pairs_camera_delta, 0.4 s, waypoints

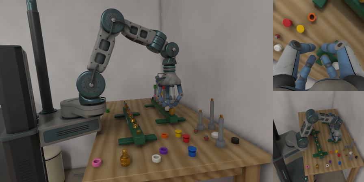R 169 63 766, 5 99 16, -1 -16 99, 29, tips 0 -24 157, 24 0 158, 0 24 158, -24 0 158. Base. Camera 1150, -6 -99 -16

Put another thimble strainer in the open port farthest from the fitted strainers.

position x=+85 y=+36 z=-45 rotation rx=-0.2 ry=-0.7 rz=-0.5 grip=+1 index index_x=+1 index_y=+0 index_z=-1 middle middle_x=+0 middle_y=+1 middle_z=-1 ring ring_x=+0 ring_y=+0 ring_z=+0 | base forward=+0 left=+0 turn_left=+0.0
